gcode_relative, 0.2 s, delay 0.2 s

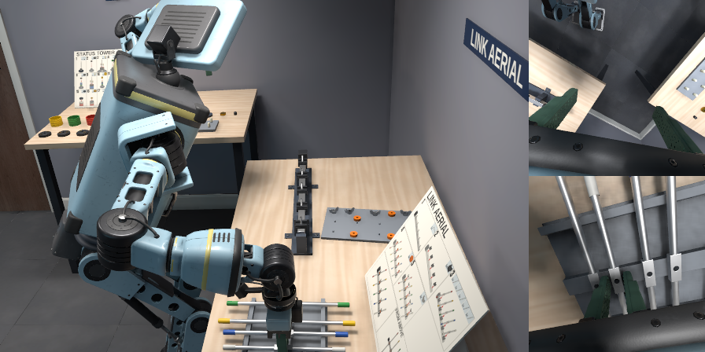R 239 -669 793, 0 1 -100, 37 93 1, 20. L 289 356 1136, 0 0 -100, 0 100 0, 110. Base. Camera 37 -1468 1628, 21 86 -46, 96 -27 -7

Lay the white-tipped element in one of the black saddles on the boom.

T1 G91 G1 X3.7 Y6.9 Z5.9 A0.0 B0.0 C0.0 S0.0
